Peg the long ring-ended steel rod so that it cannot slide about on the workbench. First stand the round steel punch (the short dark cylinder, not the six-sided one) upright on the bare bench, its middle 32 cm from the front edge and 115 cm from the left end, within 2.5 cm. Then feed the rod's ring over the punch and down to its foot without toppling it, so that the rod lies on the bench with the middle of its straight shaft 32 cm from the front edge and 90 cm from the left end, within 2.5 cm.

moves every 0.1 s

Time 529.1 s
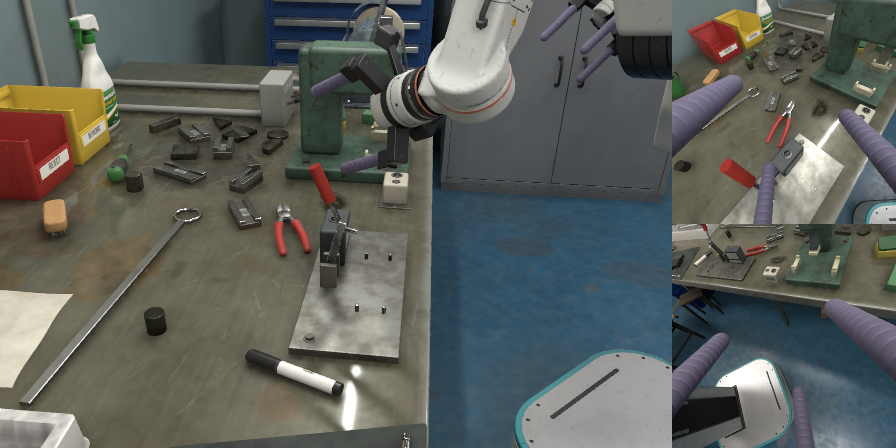C529 R615584575428561469437461567116e758533605 L502582476447548570577491564116e569462455

R501499499 L501499499
R501497499 L501497499
R501491499e499491501 L501491499e499492500
R501483500e499482501 L501483499e498484500
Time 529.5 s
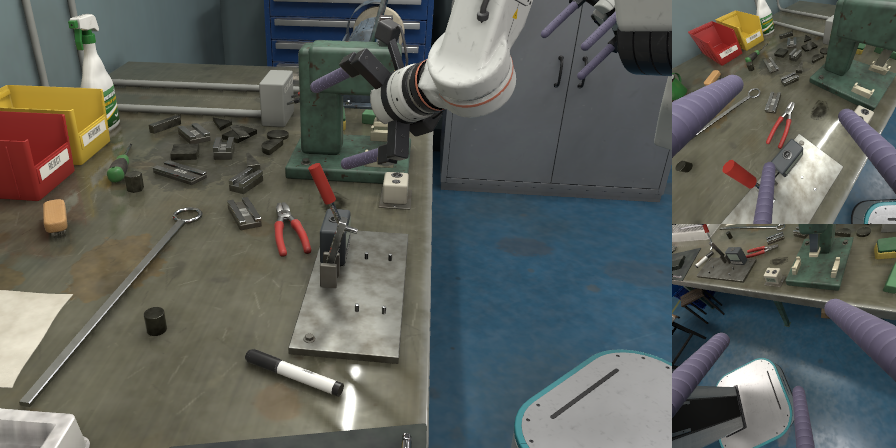C529 R615581575428561468437461567116e758532605 L502579476447548570577491564116e569460455

R500477499e499478501 L500477499e500478501
R500473499e499478500 L500473499e505477502
R501474499e500478500 L501474500e505477502
R501478500e500479500 L501478500e500480500
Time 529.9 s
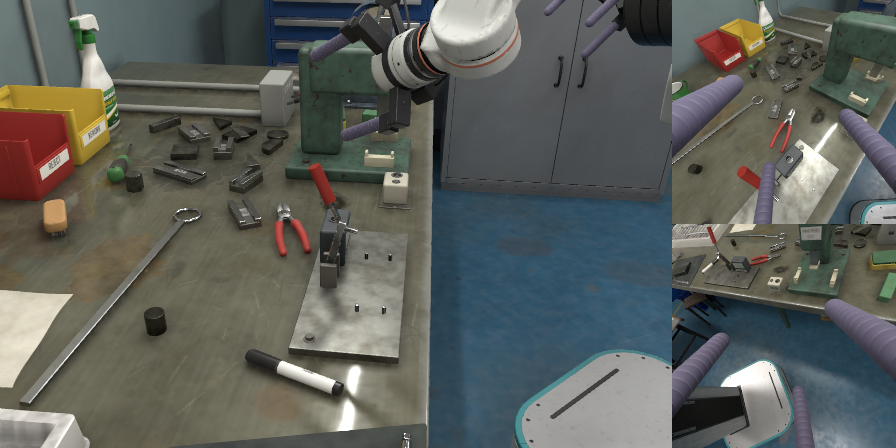C529 R615571575428561469437461567116e758522605 L502568476447548570576491564116e571450456

R501480499e499479500 L501480499e498480500
R500479499e499479500 L500479499e499480500
R500480499e499480501 L500479499e499480500
R501481500e499480501 L501481499e497481499
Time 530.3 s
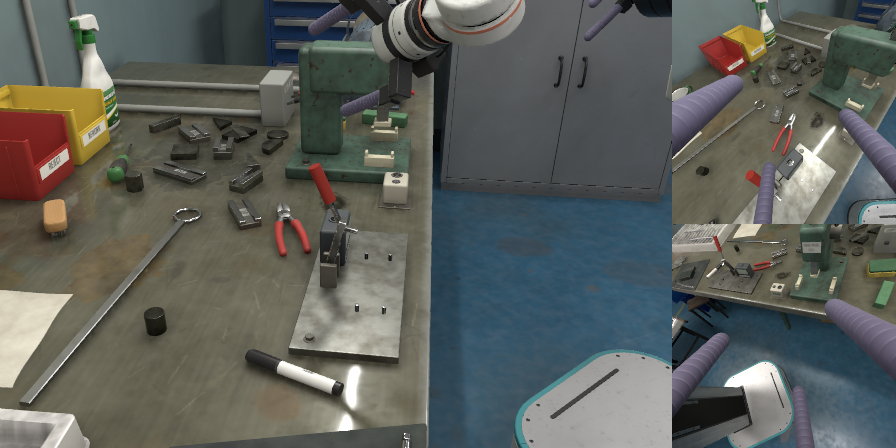C529 R615563575428561468437461567116e758513605 L502560476447548570576491564116e571441456

R501485500e499480501 L501486499e492483498
L501493499e493491499
hold
hold
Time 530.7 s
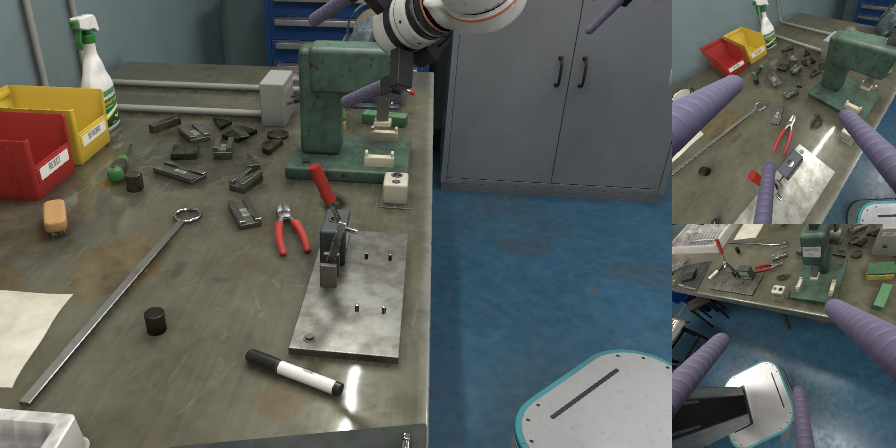C529 R615560575428561468437461567116e758508605 L502557476447548570576491564116e568437455

R501498499
hold
L500499499
L496502497499499500500e493502509
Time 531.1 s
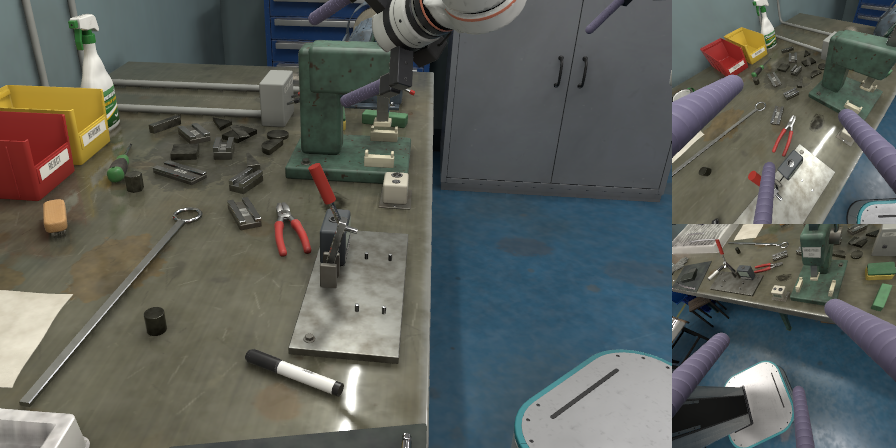C529 R615559575428561469437461567116e758508605 L502557476447548570576492564116e568437455

L492507493498497499500e486506520
L485513489496495498500e478511529
L479517485495493498500e472516535
L474521481494492497500e470520534
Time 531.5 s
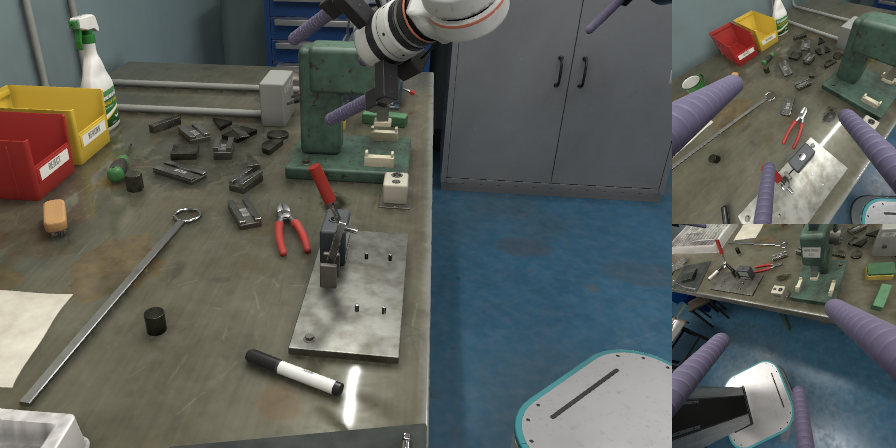C529 R615559575428561469437461567116e758508605 L494564471443554562571494571116e559442467

L472524479493491497500e473520524
L471526477492490497497e476519516
L468528475492489496500e476521513
L466530474491489496486e476524515
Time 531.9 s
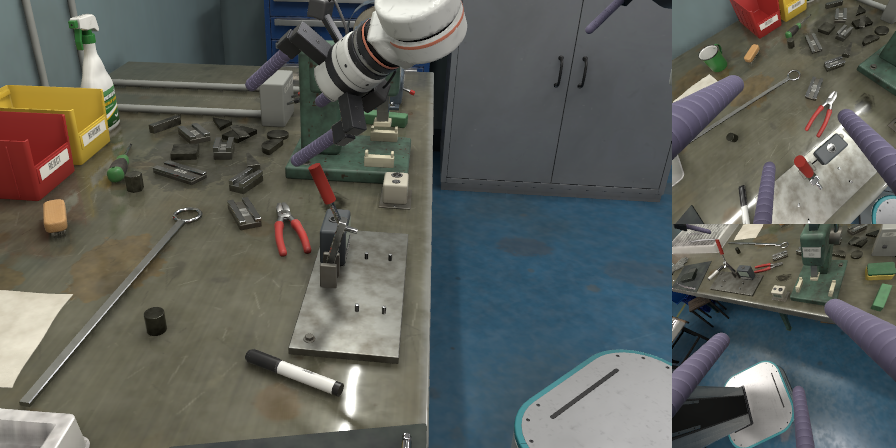C529 R615559575428561469437461567116e758508605 L480576461439564547559498580106e548451474

L465531473491488496500e476526516
L466531474491488496488e477527516
L467531474490488496500e478528517
L467532474490488496489e478531517
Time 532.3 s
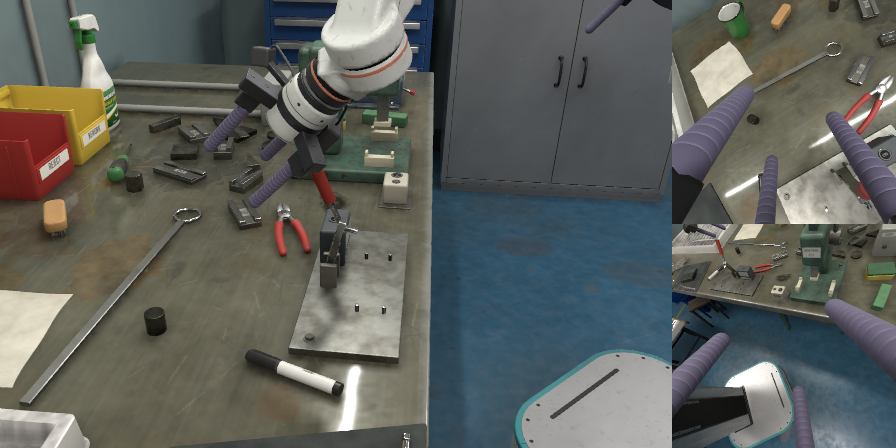C529 R615559575428561469437461567116e758508605 L464590450437573527545507589084e537463480

L467532474490488496500e479533517
L468532474490488496489e481535516
L468532475491488496500e481538514
L469533476491488496489e482539512
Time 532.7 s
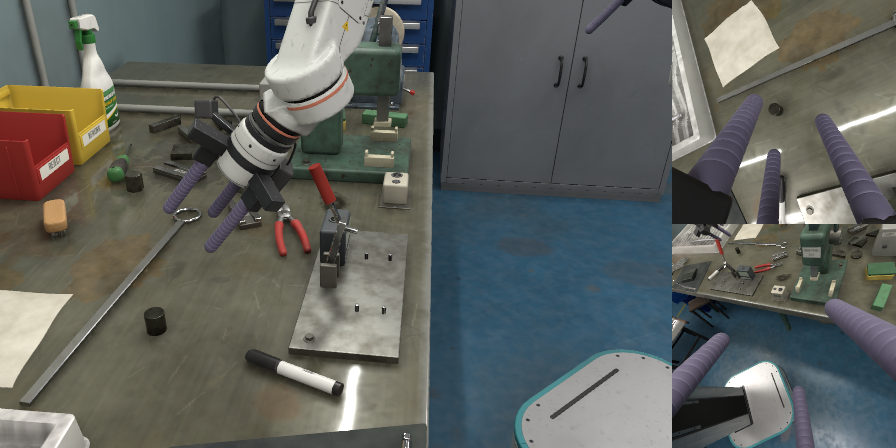C529 R615559575428561469437461567116e758508605 L450605439439579506530516594062e528478485

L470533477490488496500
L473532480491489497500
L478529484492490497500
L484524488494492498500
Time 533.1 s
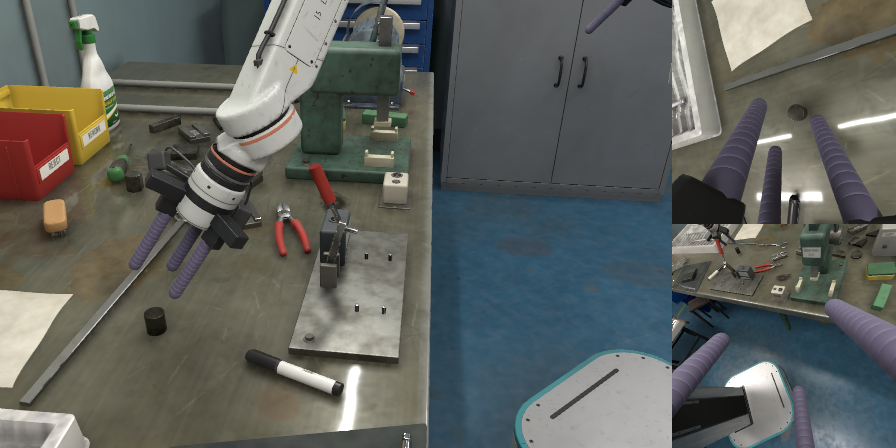C529 R615559575428561469437461567116e758508605 L439618432444582489518526595056e521493486

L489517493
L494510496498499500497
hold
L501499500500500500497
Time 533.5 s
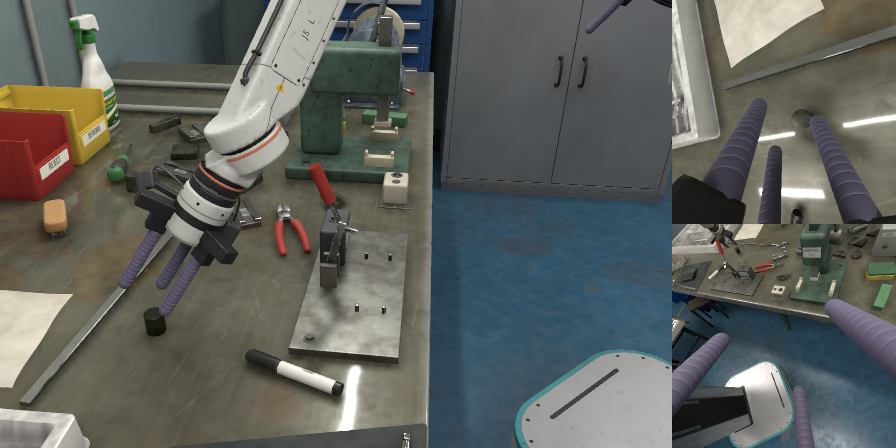C529 R615559574428561469437461567116e758508605 L436624430445582484515529595053e519499485

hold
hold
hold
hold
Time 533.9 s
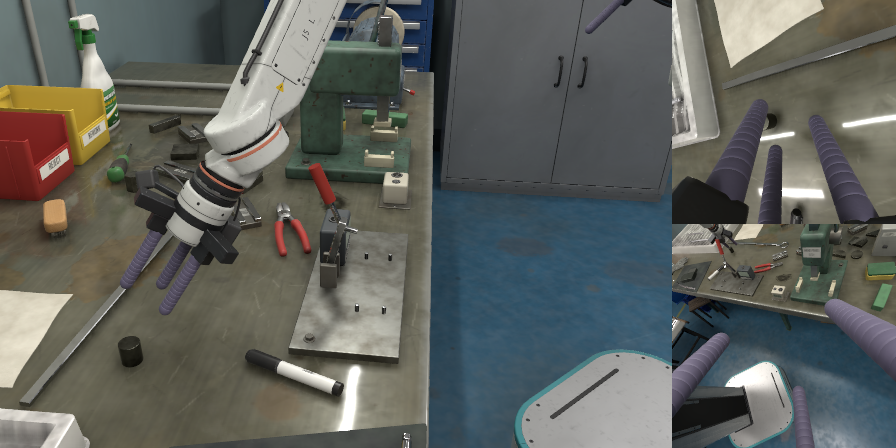C529 R615559575428561469437461567116e758508605 L436624430445582484515528595053e519499485

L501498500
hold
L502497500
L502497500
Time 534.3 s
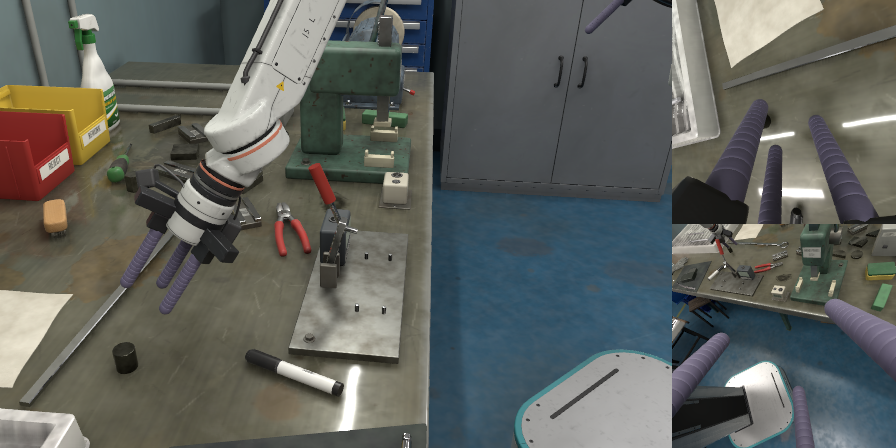C529 R615559575428561468437461567116e758508605 L436624430445582484515528595053e519499485

hold
hold
L500497495500498501500
L498496490499497502500
L496496482499495503500
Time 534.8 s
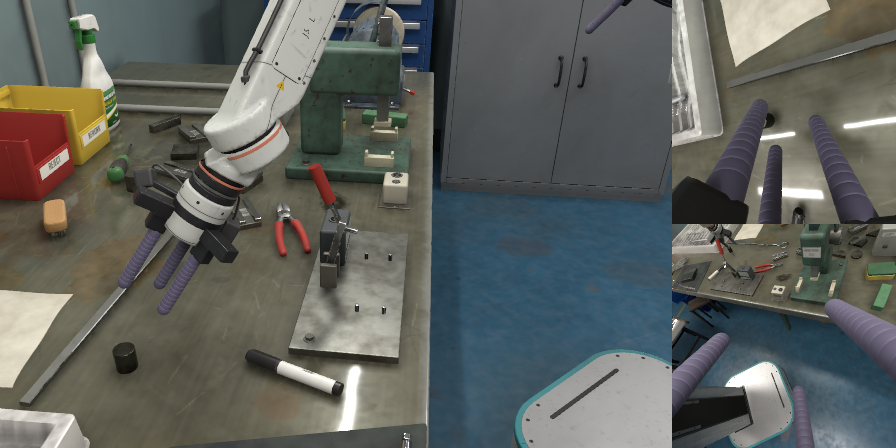C529 R615559575428561468437461567116e758508605 L436623428445581483513529595053e519499485

L495497477499493503500
L494499473498492504500
L494500473498492504500
L496501479499494503500
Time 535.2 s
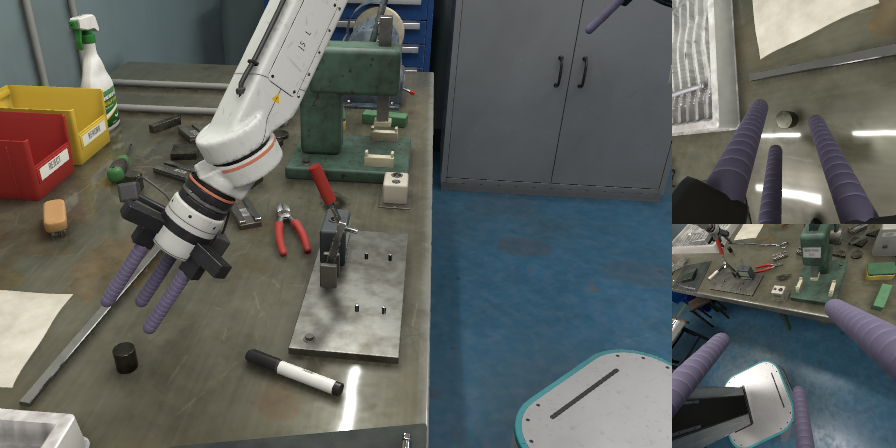C529 R615559574428561469437461567116e758508605 L432623417443578474500531595053e517504483

L497501485499496502500
L499500492
L501499498500499501500
hold
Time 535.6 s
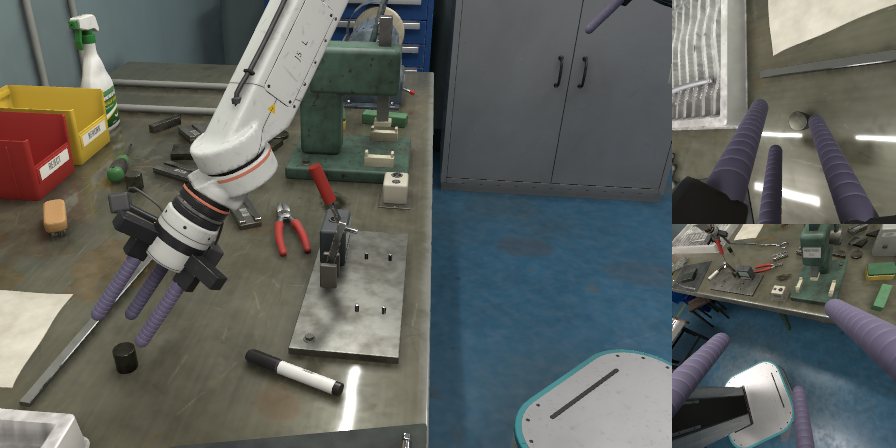C529 R615559574428561469437461567116e758508605 L431624413442577472496532595053e517506481

hold
L499502499
L497507499e499510501
L495512499
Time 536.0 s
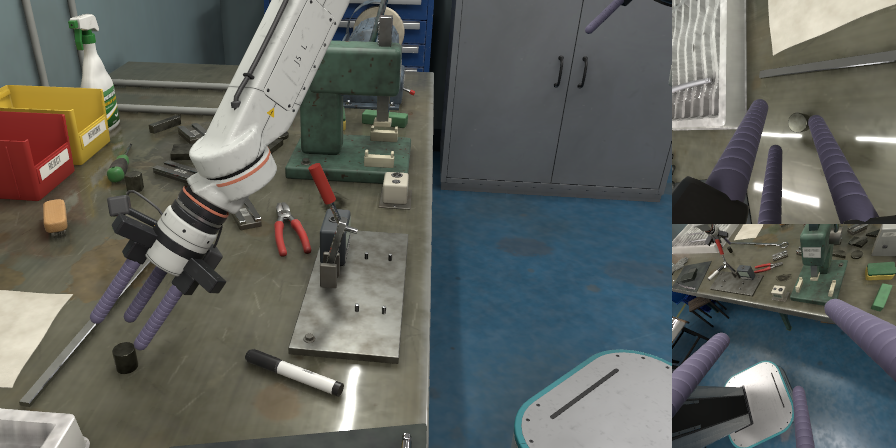C529 R615559575428561469437461567116e758508605 L431625413442577471496532595053e516508481

L493515499
L492516498
L493516497
L495512497
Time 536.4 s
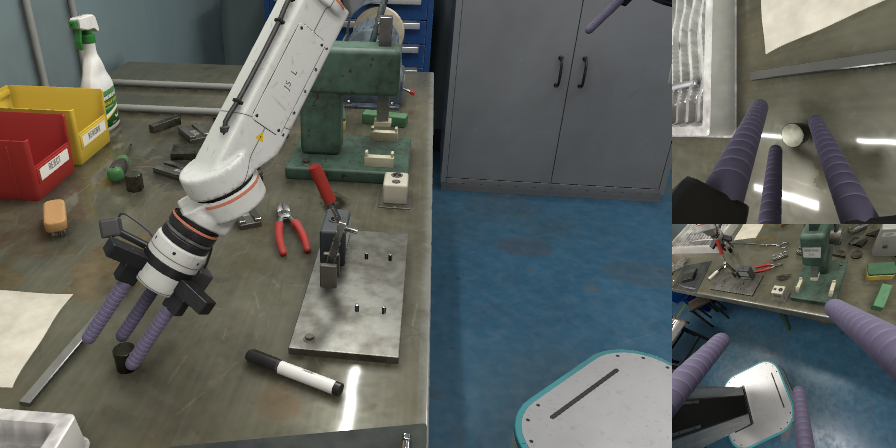C529 R615559575428561469437461567116e758508605 L427633412442577472496532595053e515515478

L497508497
L499503499
hold
hold
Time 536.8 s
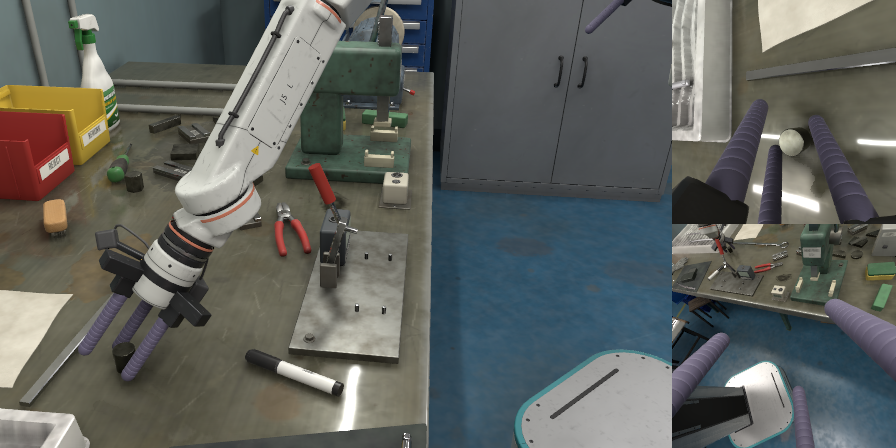C529 R615559574428561469437461567116e758508605 L426636411442577472496532595053e514518476

L501498500499500500460
L501498500500500500460
L501498500500500500460
hold
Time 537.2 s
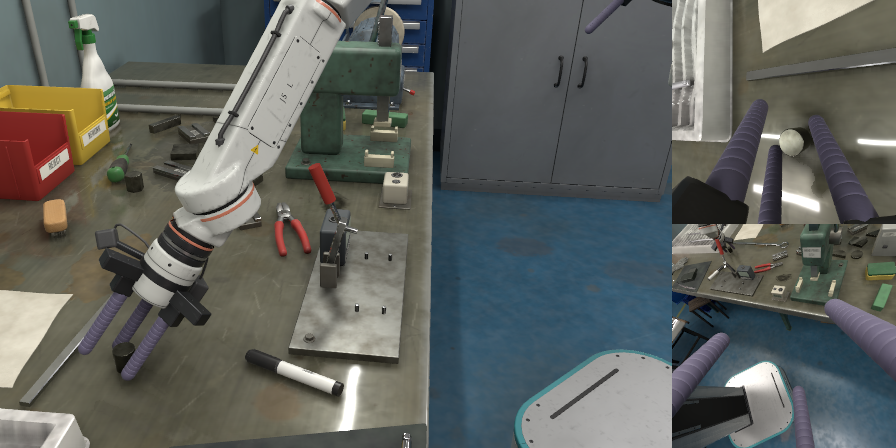C529 R615559575428561468437461567116e758508605 L426636411442577471496532595053e514518476

hold
L501499500500500500460
L501499500500500500490
L501499500500500501490
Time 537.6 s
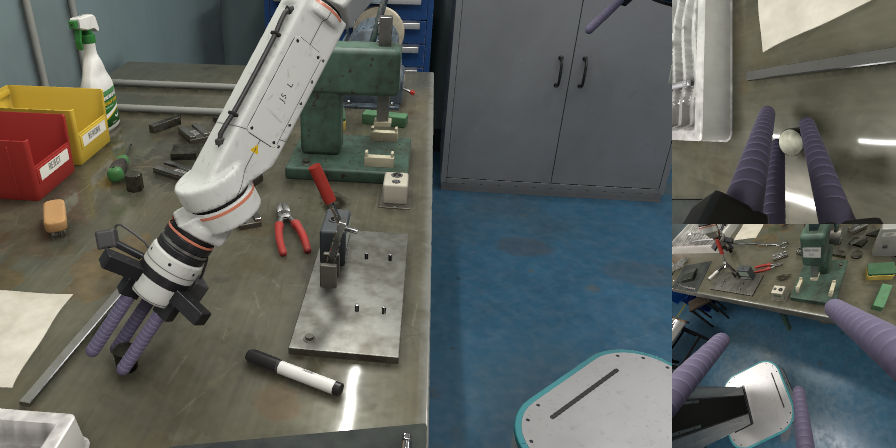C529 R615559575428561468437461567116e758508605 L426636411443577471496533594033e514518476

L501499500500500501490
hold
hold
hold
hold
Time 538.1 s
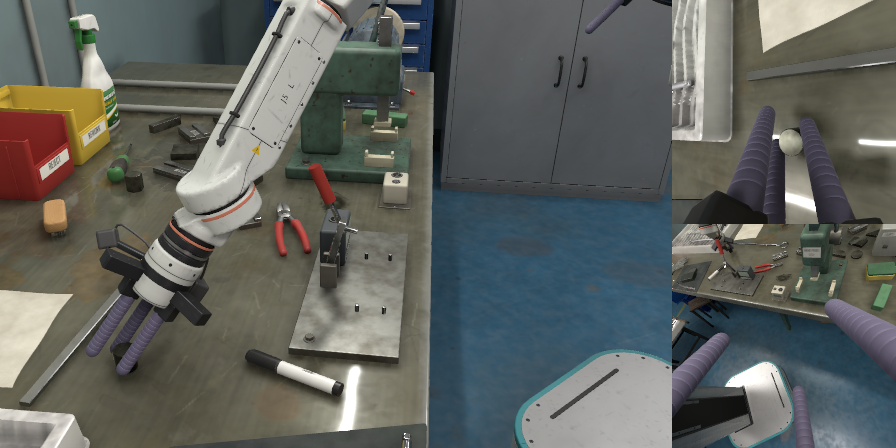C529 R615559575428561469437461567116e758508605 L426636411442576471496533594033e514519477

L503493503
L505488509501500499500
L508485519501499498500
L513485527502497496500
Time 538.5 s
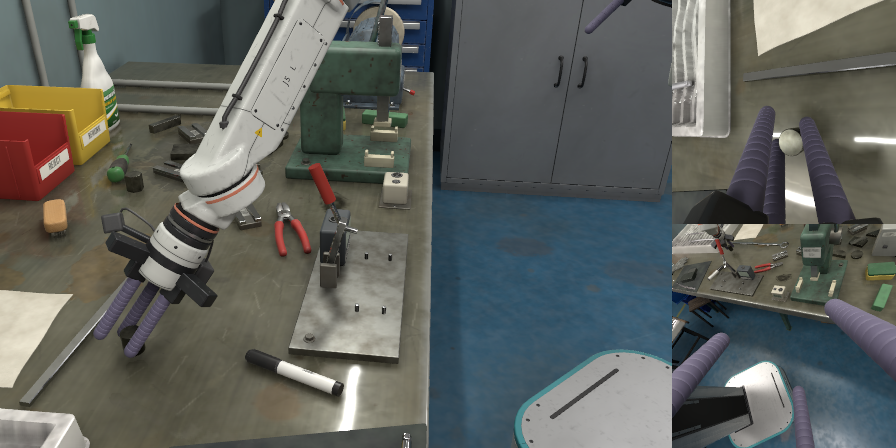C529 R615559574428561469437461567116e758508605 L428632417444578471495531595033e515513480

L517487538503495495500
L520490545503494494500
L521493549503493494500
L521494550503492495500
